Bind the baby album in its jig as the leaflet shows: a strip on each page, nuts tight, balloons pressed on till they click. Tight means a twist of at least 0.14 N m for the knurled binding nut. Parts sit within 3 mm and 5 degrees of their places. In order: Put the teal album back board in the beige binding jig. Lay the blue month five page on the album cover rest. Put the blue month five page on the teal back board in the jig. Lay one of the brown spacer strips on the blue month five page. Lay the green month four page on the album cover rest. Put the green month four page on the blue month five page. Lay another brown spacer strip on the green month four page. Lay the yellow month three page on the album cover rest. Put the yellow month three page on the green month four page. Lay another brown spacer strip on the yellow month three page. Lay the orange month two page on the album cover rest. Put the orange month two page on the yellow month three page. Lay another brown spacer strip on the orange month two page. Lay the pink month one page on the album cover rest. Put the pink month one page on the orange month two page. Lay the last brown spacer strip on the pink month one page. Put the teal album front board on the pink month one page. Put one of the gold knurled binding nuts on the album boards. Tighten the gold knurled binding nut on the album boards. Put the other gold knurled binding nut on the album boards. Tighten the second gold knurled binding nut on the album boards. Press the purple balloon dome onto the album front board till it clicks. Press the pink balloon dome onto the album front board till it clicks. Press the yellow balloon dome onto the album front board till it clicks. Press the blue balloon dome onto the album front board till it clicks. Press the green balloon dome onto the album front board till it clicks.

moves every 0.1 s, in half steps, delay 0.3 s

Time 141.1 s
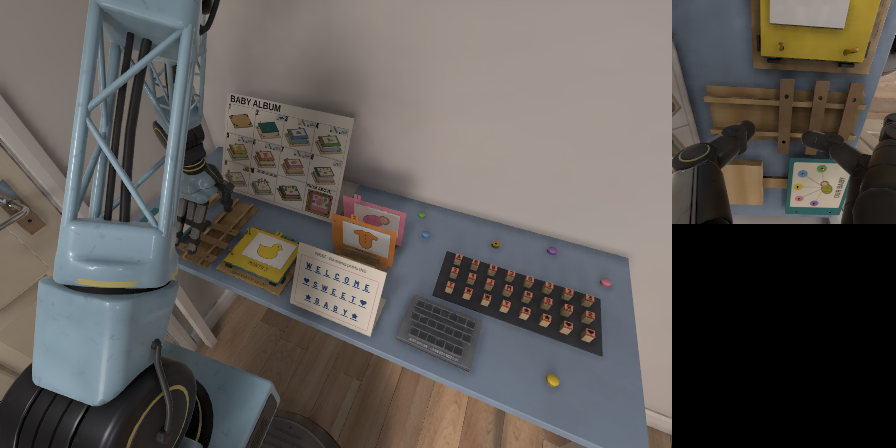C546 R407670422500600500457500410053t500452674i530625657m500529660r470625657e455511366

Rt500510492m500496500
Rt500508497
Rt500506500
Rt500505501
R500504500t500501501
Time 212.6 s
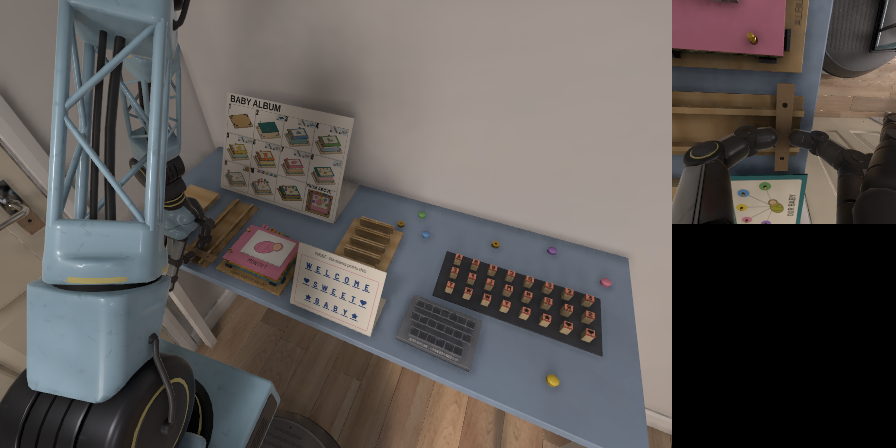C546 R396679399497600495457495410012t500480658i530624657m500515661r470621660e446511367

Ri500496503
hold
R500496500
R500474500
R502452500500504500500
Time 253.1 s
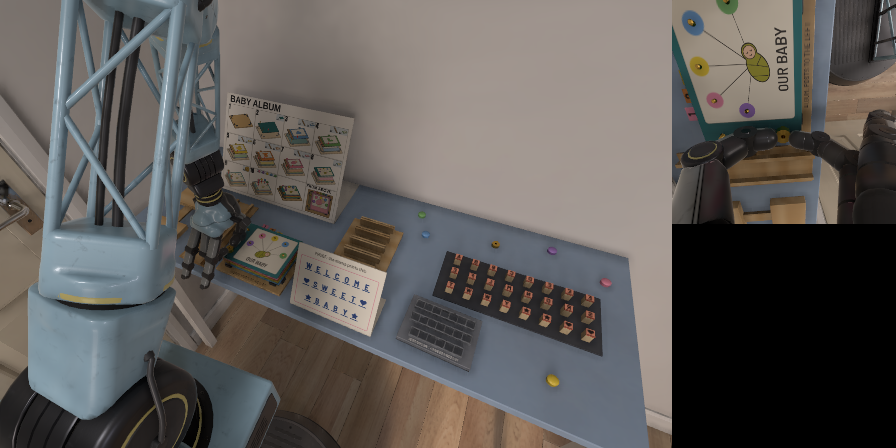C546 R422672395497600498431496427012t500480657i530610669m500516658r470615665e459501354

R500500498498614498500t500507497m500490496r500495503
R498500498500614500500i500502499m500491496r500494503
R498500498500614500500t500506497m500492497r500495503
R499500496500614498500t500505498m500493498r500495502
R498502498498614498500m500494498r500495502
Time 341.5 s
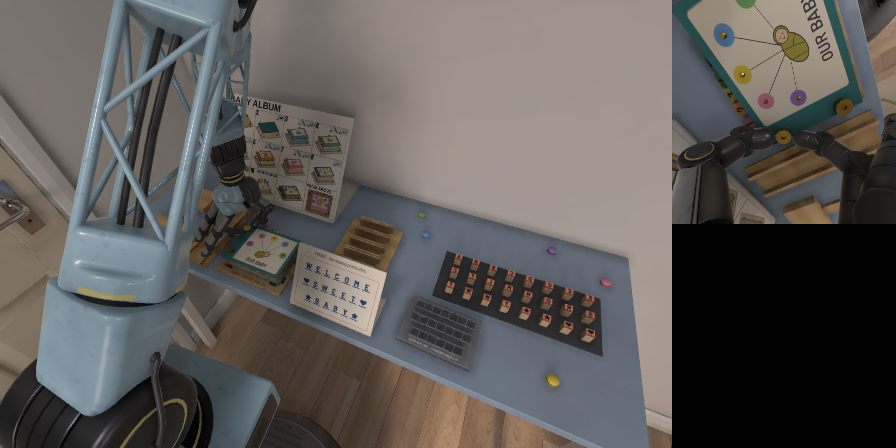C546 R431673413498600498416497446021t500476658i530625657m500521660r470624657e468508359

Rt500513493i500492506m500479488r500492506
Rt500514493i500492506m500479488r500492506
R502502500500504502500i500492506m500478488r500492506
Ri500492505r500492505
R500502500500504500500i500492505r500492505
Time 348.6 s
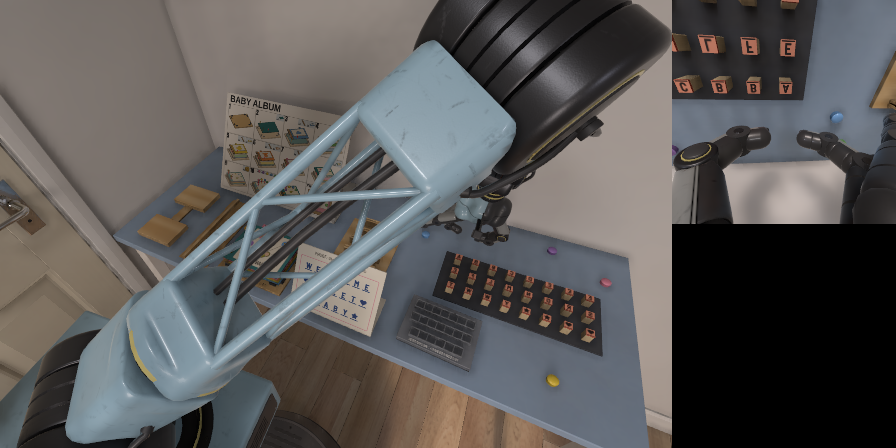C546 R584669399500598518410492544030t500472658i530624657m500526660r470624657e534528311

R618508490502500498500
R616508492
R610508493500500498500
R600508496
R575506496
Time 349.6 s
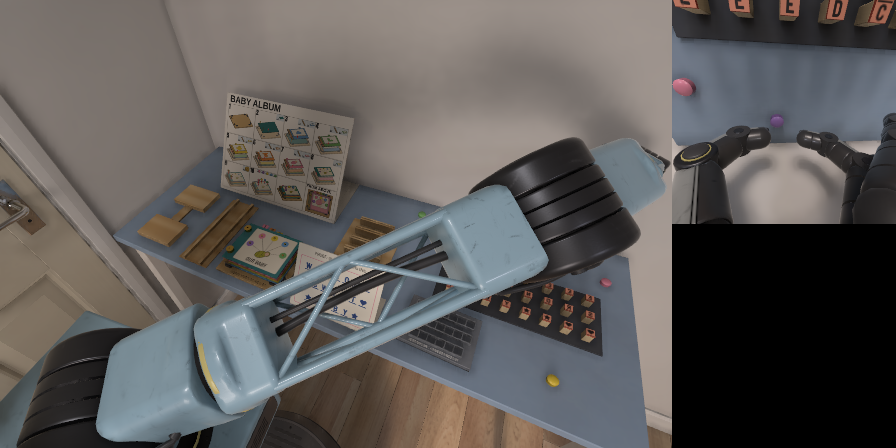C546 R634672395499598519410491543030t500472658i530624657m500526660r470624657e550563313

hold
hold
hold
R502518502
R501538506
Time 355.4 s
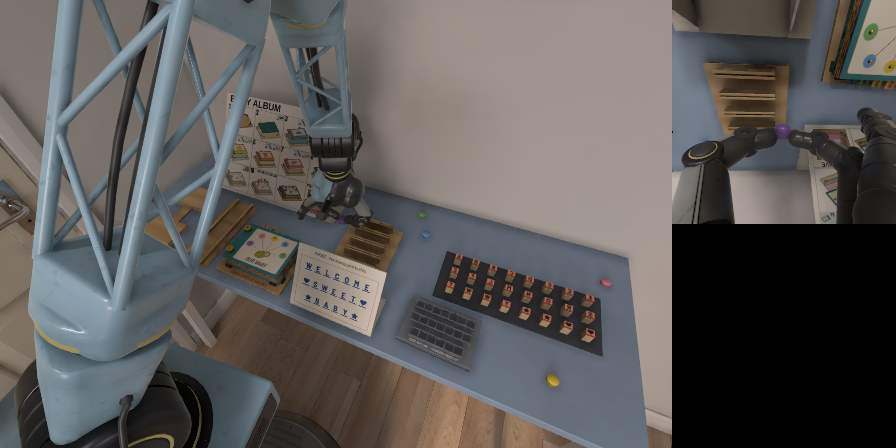C546 R490656405503598518410495543012t500480659i530602673m500515660r470601673e483493327

R381516502e481510534
R393520501500500498500t500517490i500497501m500475484r500497502e485516538
R403524499e472514545
R409530498i500497501r500497501e453512550
R413532498e443512551
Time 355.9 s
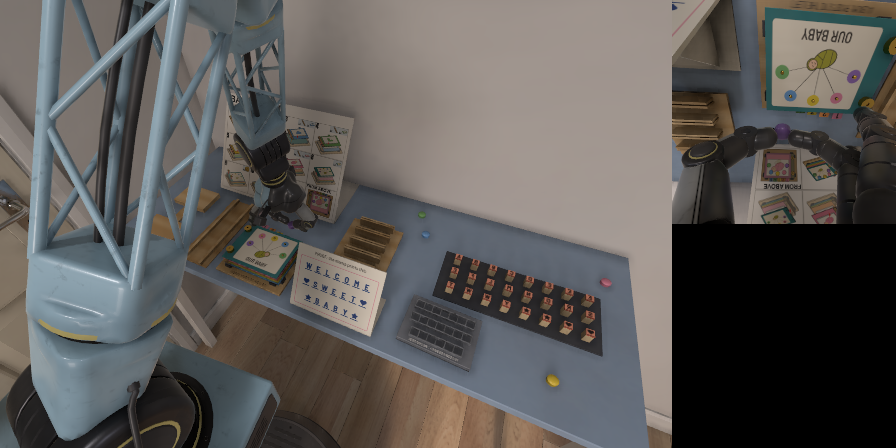C546 R458661405505598517409498542012t500480659i530598675m500515660r470598675e476494336

R432528499
R454520498
R472512498
R482506498
R492502499
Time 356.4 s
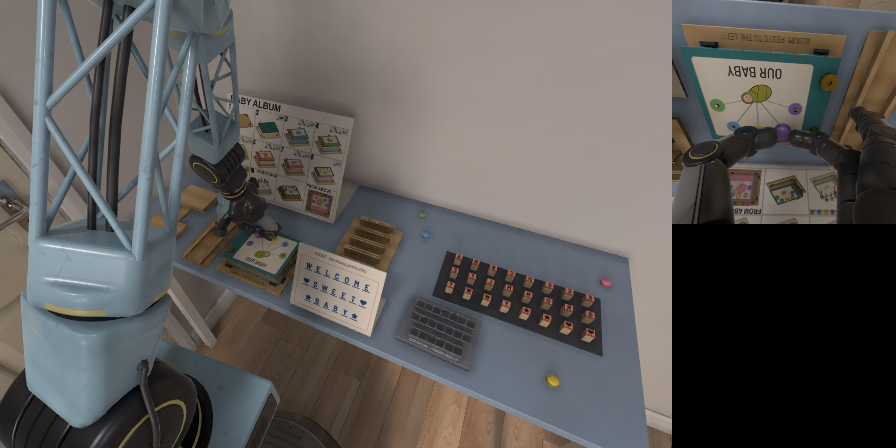C546 R438668405505598517410497543012t500480659i530595676m500515660r470595676e463497348

hold
hold
R500500500
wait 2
R497500492
R492500485
R490500484
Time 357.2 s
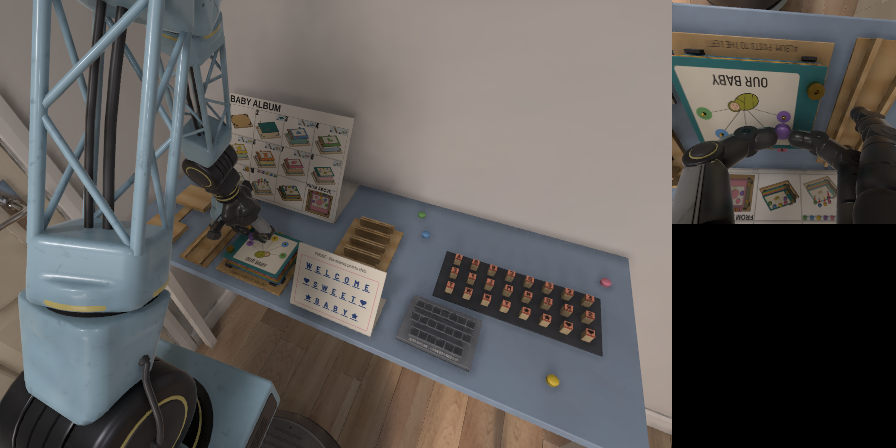C546 R436669405505598517409497542012t500480659i530595676m500515660r470595676e461498349

R491500489
R495500491
R499502494
R500504498
R500508500
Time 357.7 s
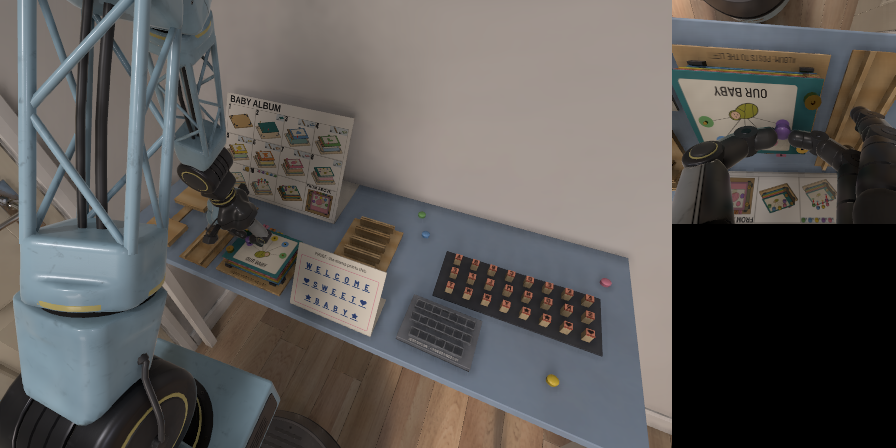C546 R434669401505598517410497543012t500480659i530595676m500515660r470595676e458497348

R500508500
R500508500
R500510500
R500512500
R500514500
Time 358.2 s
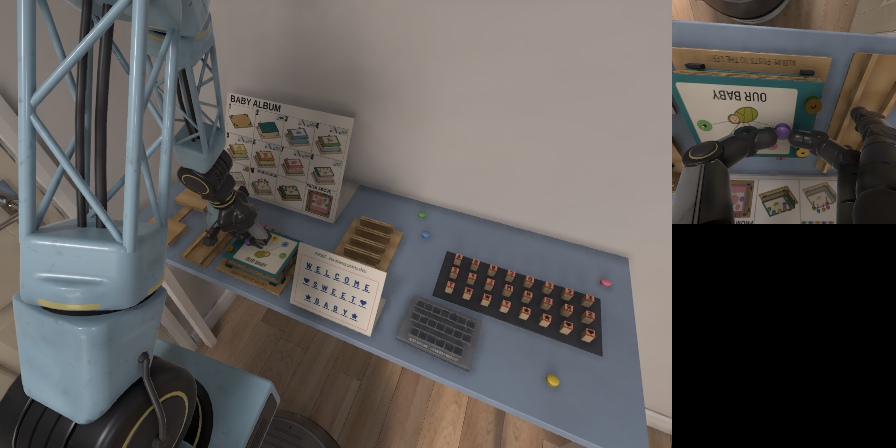C546 R434671401505598517409497542012t500480659i530595676m500515660r470595676e457497350

R500518500
hold
hold
R498508498t500513493m500480489
R498502498t500504498m500492497
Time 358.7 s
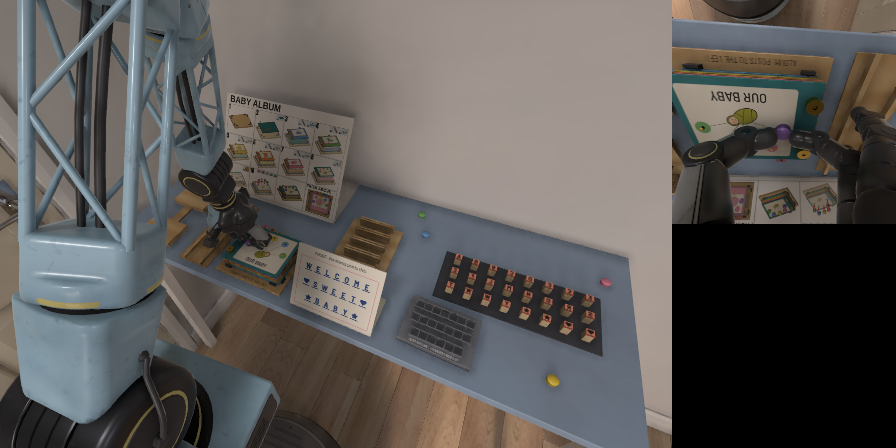C546 R434672401505598517409497542013t500480658i530595676m500516660r470595676e457498351

R500500498t500499500m500499500
R500498498m500501500
Rt500498500
R500496500m500502500
R500492502t500496500m500503500
R500486500t500494500i500512494m500508500r500512494
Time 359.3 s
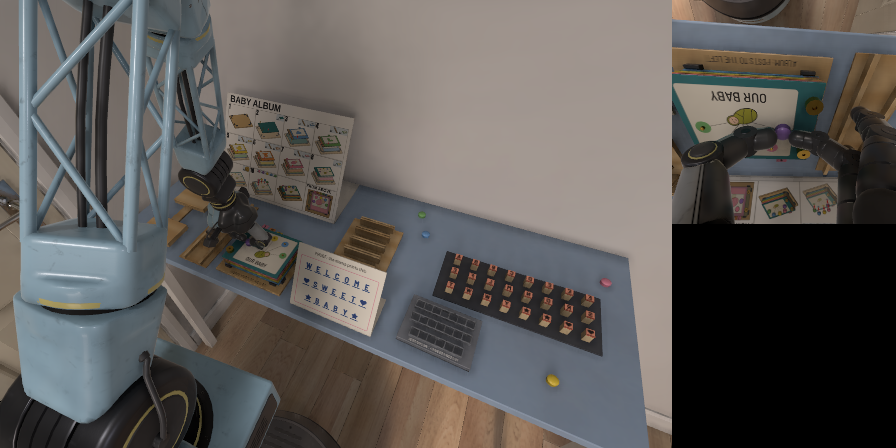C546 R434671401505598517409497542013t500479658i530595676m500516660r470595676e457498350

R500480500t500493500i500520489m500508500r500520489
R504476499t500496500i500520488r500520488
R527478498i500516489r500516489
R557484496i500511491r500511491
R590484494i500507494m500501500r500508493e533488464
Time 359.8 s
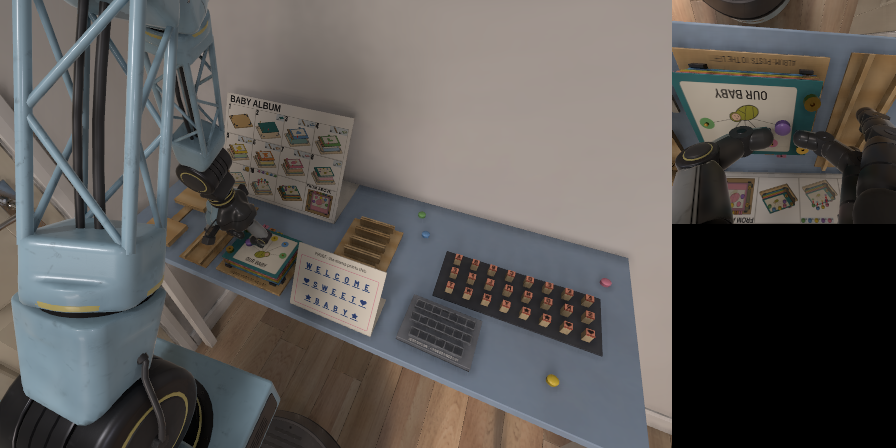C546 R434668401505598517409497542027t500473658i530609669m500524660r470609669e459495346

R610484491i500504496e524484459
R619486488r500503498e524486461
R623490489498502500500e529490468
R625494487498506500500i500501499e532496474
R623496485498508500500e536500477
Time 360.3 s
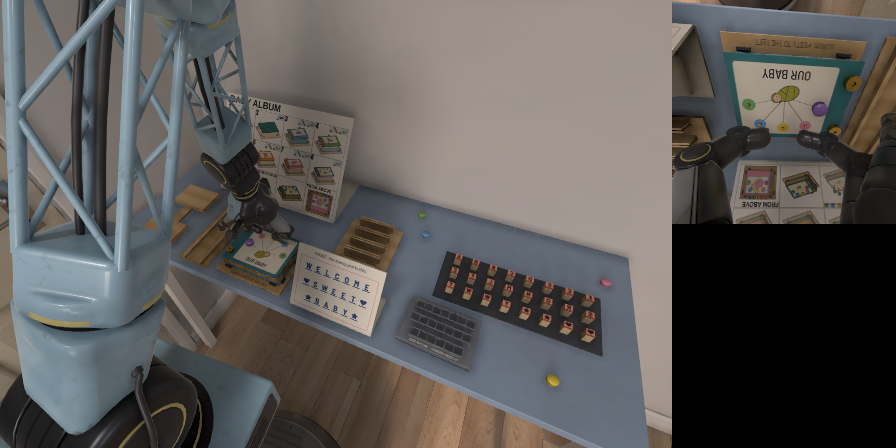C546 R454663399505598517409497542031t500472658i530623658m500526660r470624658e467492336

R623498485500516500500e545504478
R621500484498524500500e553510479
R622504482498532500500e553514483
R622506482498538500500
R622504482498546500500
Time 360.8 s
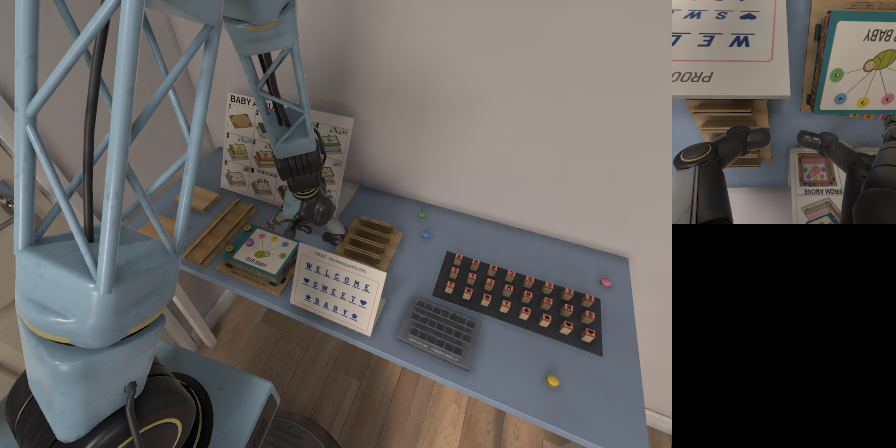C546 R488662396506599516414497551031t500472658i530624657m500526660r470625657e479492329

R622504480496554501500
R620506480495560503500
R622506482497564504500
R622506482498568502500
R622504482497572504500
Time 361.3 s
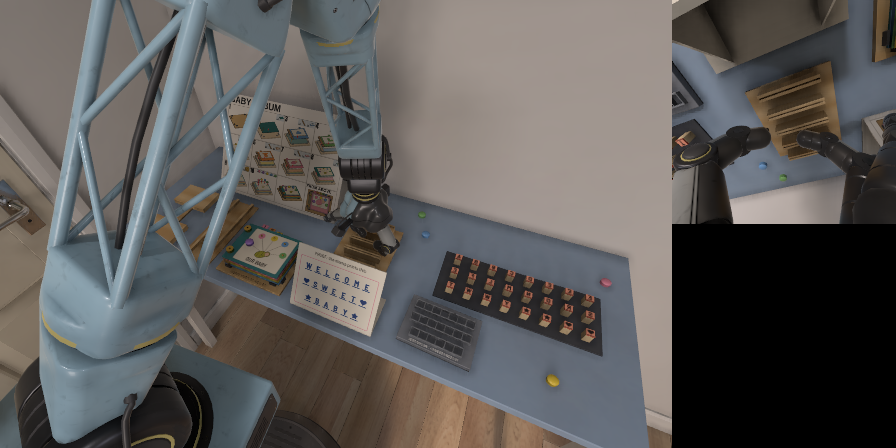C546 R521663391509599510442497582031t500472658i530624657m500526660r470625657e492498327

R622504482499578504500
R624506481501580504500
R622506480501582504500
R622504480501584504500
R622504480503586505500
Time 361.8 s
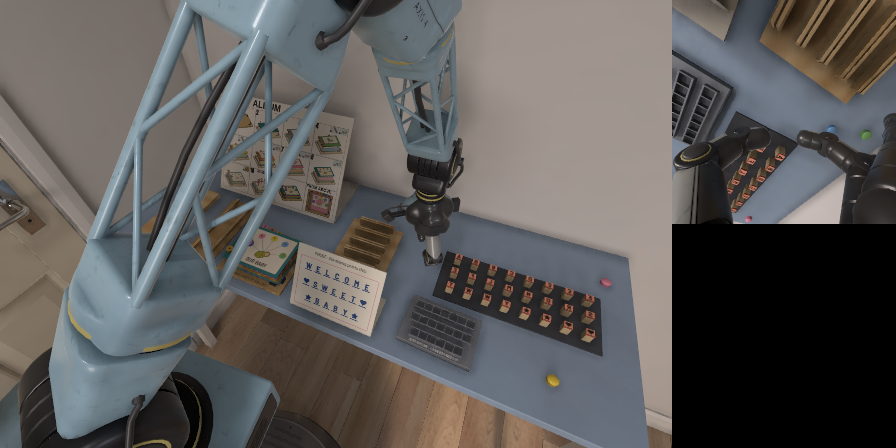C546 R554665386508600502507497600031t500472658i530624657m500526660r470625657e503506329

R622506480506586503500
R622506480506586503500
R622506482506586501500
R622506480506584499500e550560507
R622508480506582499500
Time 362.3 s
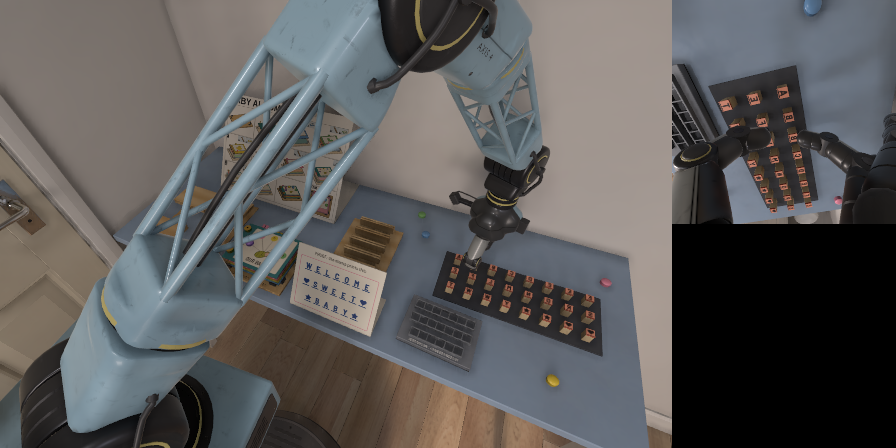C546 R587666381503600501577497564031t500472658i530624657m500526660r470625657e516520333

R622508480508576499500
R620510482506570497500
R620510480505562495500
R620510480505552495500
R612510481505540497500
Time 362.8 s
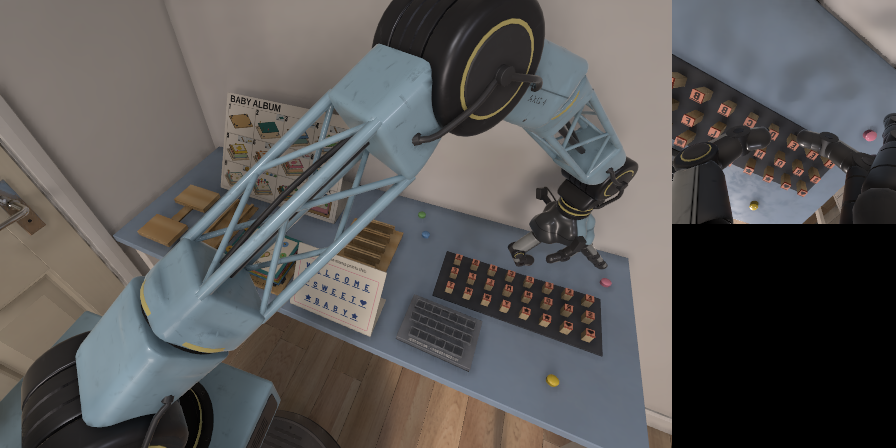C546 R620668376503600504600497492031t500472658i530624657m500526660r470625657e529538335

R601510484505532497500
R580508489503522496500e540580475
R556504492501512496500
R533502494
R519502497
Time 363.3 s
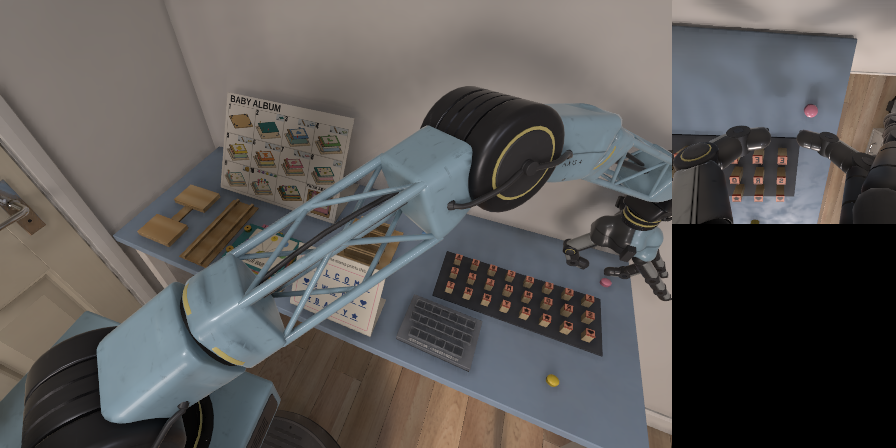C546 R649670371506600505588497452031t500472658i530624657m500526660r470625657e543564332

R510500499502500498500
hold
hold
hold
hold
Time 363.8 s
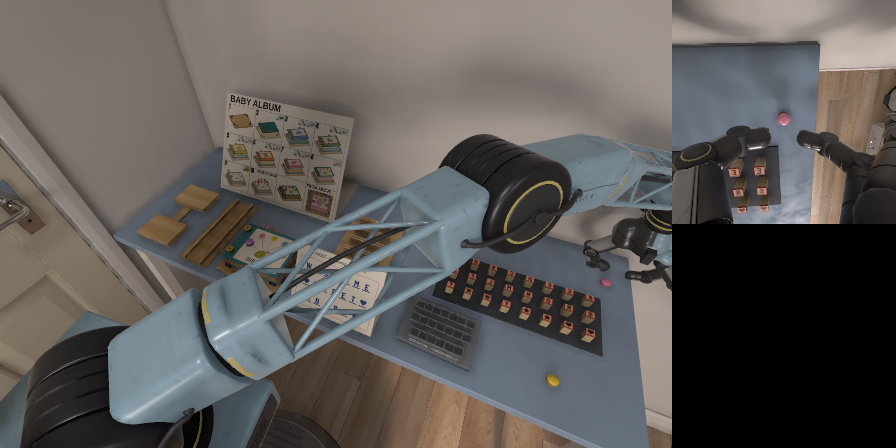C546 R656671370508600506586496449031t500472658i530624657m500526660r470625657e546570329

R502522500
R504542503
R503550505500500502500
R503540505
R500532500
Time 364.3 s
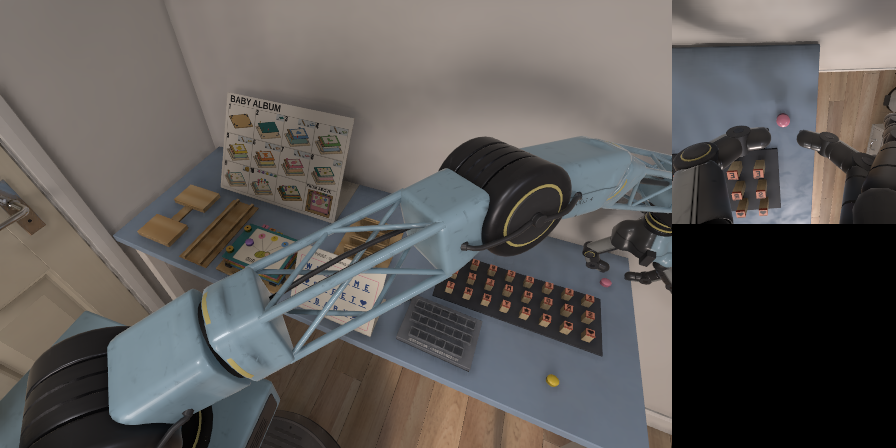C546 R656675370508600506586496449031t500472658i530624657m500526660r470625657e546574330

R500526500
R500514500
hold
R500502500
hold
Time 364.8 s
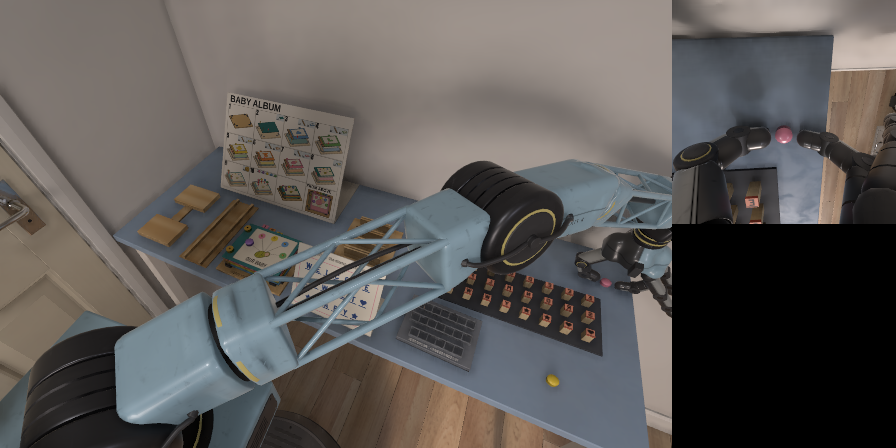C546 R657683371507600506586497449030t500472657i530624657m500526660r470625657e548580330

Rt500501501m500498500
R500498500t500501500m500498499
R500494500t500502499i500497503m500495498r500498502
Rt500504498i500494505m500493497r500494505
Rt500505498i500493506m500493497r500491508
Rt500500501i500503498m500501502r500502498
Rt500502502m500500503
Rt500503502m500498503
